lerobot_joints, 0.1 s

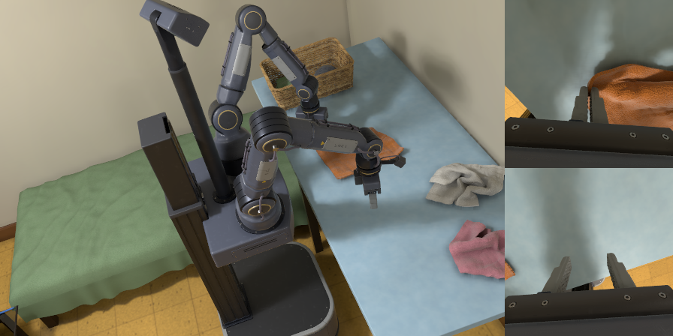R joints 4 13 -2 113 -25 53 25, 390 -286 963, 1 0 -100, -30 -95 0, 52. L joints 2 33 1 124 -44 31 94, 367 207 838, -1 1 -100, 82 -57 -1, 3. Torso joints 515. Base. Camera 19 -1312 2201, 4 73 -68, 94 -25 -22
{"right_j1.pos": 4.3, "right_j2.pos": 13.5, "right_j3.pos": -2.5, "right_j4.pos": 113.2, "right_j5.pos": -24.6, "right_j6.pos": 53.1, "right_j7.pos": 25.4, "right_grip.pos": 47, "left_j1.pos": 2.1, "left_j2.pos": 32.9, "left_j3.pos": 1.3, "left_j4.pos": 123.7, "left_j5.pos": -43.9, "left_j6.pos": 31.2, "left_j7.pos": 93.7, "left_grip.pos": 3, "t1.pos": 515.1, "forward.pos": 0.0, "left.pos": 0.0, "turn_left.pos": 0.0}

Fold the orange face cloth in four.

{"right_j1.pos": -1.5, "right_j2.pos": 15.8, "right_j3.pos": -1.5, "right_j4.pos": 115.8, "right_j5.pos": -25.4, "right_j6.pos": 51.4, "right_j7.pos": 38.4, "right_grip.pos": 47, "left_j1.pos": 2.2, "left_j2.pos": 32.9, "left_j3.pos": 1.3, "left_j4.pos": 123.7, "left_j5.pos": -43.9, "left_j6.pos": 31.2, "left_j7.pos": 93.6, "left_grip.pos": 3, "t1.pos": 515.1, "forward.pos": -0.1, "left.pos": -0.2, "turn_left.pos": 0.0}
